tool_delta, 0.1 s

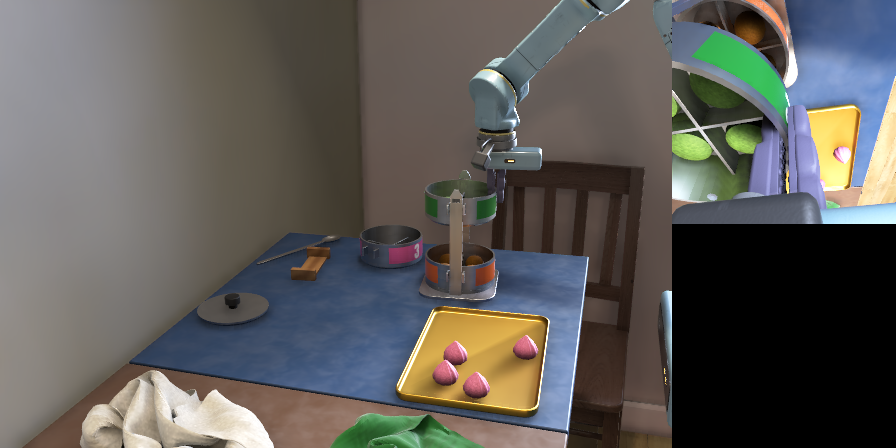R 271 387 1286, -1 100 0, 96 1 -26, 3. Camera 566, -1 32 95, 100 4 0

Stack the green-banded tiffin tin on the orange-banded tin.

R500500537500500500497
